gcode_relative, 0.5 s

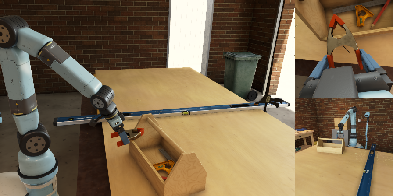R 569 -114 214, 36 10 -93, 23 -97 -1, 92. Camera 448 -1123 787, 22 91 -35, 97 -22 2

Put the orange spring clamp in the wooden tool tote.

G91 G1 X24.9 Y-1.6 Z-14.8 A0.0 B-1.0 C-1.5 S85.3
